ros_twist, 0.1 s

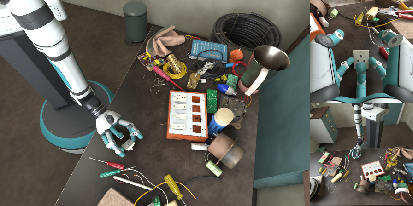R 600 243 34, 82 32 -47, -14 -69 -71, 67, tips 0 -76 147, 70 -23 147, 17 22 148, 12 -17 93, -28 -9 149. Camera 821 240 723, -43 23 -87, 43 90 2

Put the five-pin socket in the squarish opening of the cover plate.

twist: {linear: {x: -0.001, y: 0.034, z: 0.140}, angular: {x: -0.19, y: 0.33, z: 0.09}}
gripper: {position: 0.065}
thumb: {thumb_x: 0.000, thumb_y: 0.000, thumb_z: 0.000}
index: {index_x: 0.000, index_y: 0.000, index_z: 0.000}
middle: {middle_x: 0.000, middle_y: 0.000, middle_z: 0.000}
ring: {ring_x: 0.000, ring_y: 0.000, ring_z: 0.000}
little: {little_x: 0.000, little_y: 0.000, little_z: 0.000}
